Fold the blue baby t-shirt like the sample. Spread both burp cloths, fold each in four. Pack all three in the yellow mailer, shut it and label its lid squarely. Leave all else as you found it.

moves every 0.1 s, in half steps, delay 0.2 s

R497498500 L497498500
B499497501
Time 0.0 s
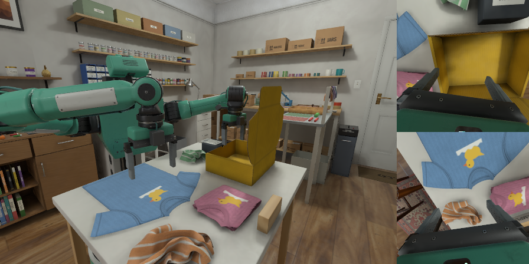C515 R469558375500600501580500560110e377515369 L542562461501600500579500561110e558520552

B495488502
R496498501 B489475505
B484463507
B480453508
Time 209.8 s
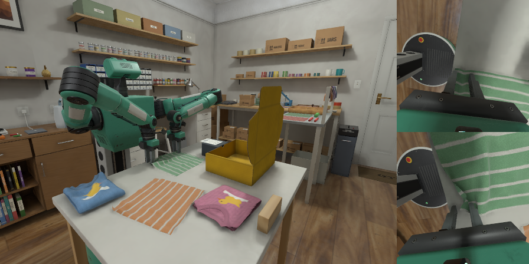C515 R438598483500600500578500437028e407499408 L469597523503600506578502438028e529519584

R502460499 L499460498
R502470499 L500470497
R500484500
hold
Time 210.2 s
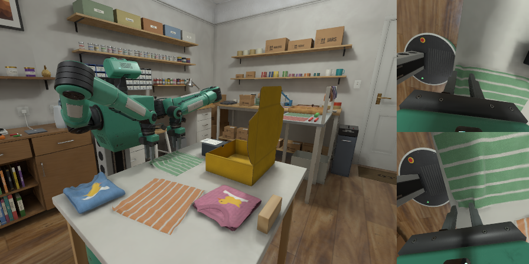C515 R438591483500600500578500438028e404495408 L470590523503600506578502438028e528515586

hold
R500500497 L500498497
R512496487 L514496488498500501500
R527492474502500499503 L529492475496500501503
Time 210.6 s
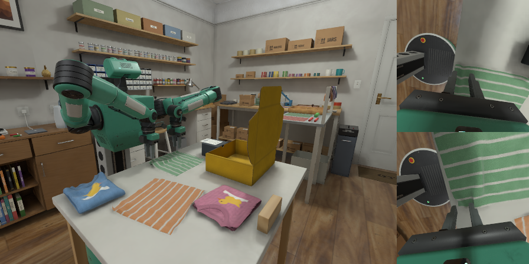C515 R438591483500600500578500437028e403494408 L470589523503600507578502438028e528514586

R542490463 L544490465496500501500
R550488457e487508488 L551490458496500501500e499502508
R551486455 L553490457496500501500e500500506
R548486458 L550488460494500500503e500502503
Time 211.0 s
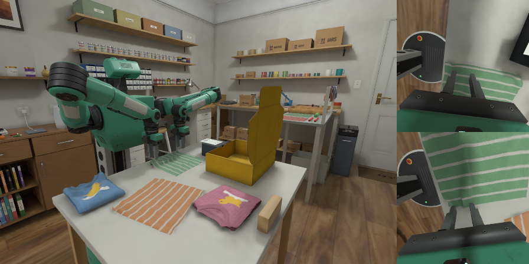C515 R445589477500600500578500437031e401496405 L477588517502600504578502438031e528515589

R541490465 L541490465494500500500e503506503
R532492472499500498503 L532492472496500501500e502506499
R517494486 L517494486e502504499
R505496496 L505496496e501502502
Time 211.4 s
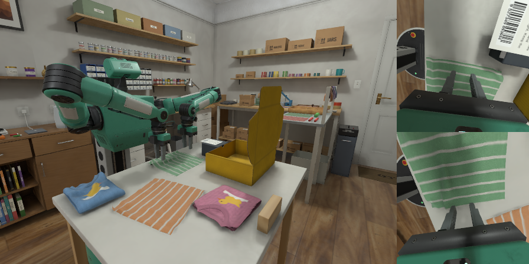C515 R455587468500600501578500437031e399497403 L487586509501600501578500438034e528516589

Le501502502
hold
hold
L497500500
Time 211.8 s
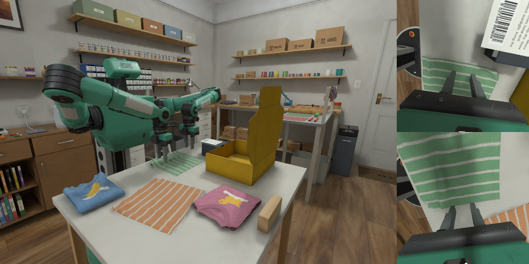C515 R457587467500600500578500437034e399498403 L489586507500600500578500438034e528516590

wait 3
R494512500 L497510500
R493524501 L497522500
R489534502 L497532500
R489536502 L496534501
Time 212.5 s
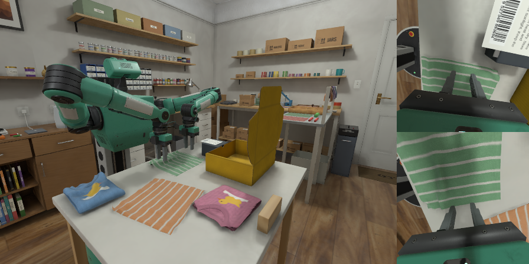C515 R456587467501600500578499437034e399498403 L489586507500600500578500438034e529517589

R490536501 L496534501
R493532501 L497530500
R494524502 L497524500e503508495
R498516501 L497516500e503504497
